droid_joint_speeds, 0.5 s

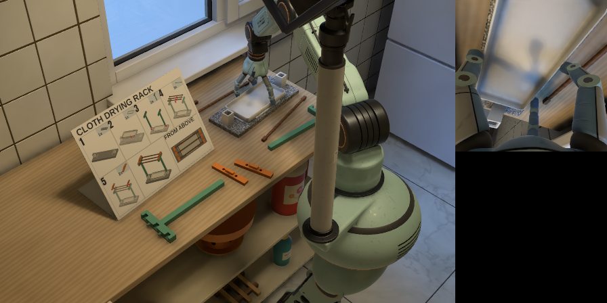R joints 25 57 73 4 45 -30, 560 -262 46, 3 1 -100, 100 3 3, 120, tips 0 -88 144, 46 35 149, -46 36 149. Torso joints 317. Base. Camera -539 1035 1289, 51 -54 -67, -72 -69 0

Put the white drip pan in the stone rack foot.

[0.00, 0.00, 0.00, 0.00, 0.00, 0.00, 0.00, 0.000, -0.023, -0.015, 0.072, 0.028, -0.023, -0.072, 0.028, -0.023, 0.000, 0.000, 0.000, 0.000]
